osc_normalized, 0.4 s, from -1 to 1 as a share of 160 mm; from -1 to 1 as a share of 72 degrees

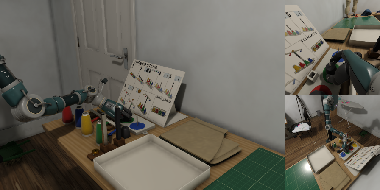R 555 -500 831, 66 -22 -72, -30 -95 1, 42, tips 15 17 124, 24 73 125, 6 75 125, -10 42 56, -22 41 51. Base. Camera -473 -1095 1384, 84 41 -35, 43 -90 -2

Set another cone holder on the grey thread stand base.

[0.000, -0.005, 0.054, 0.000, 0.000, 0.000, -0.07, -0.001, -0.014, 0.000, 0.000, 0.023, 0.000, 0.000, 0.016, 0.000, 0.000, -0.007, 0.046, 0.005, 0.001, 0.026, 0.000, 0.000, 0.000]
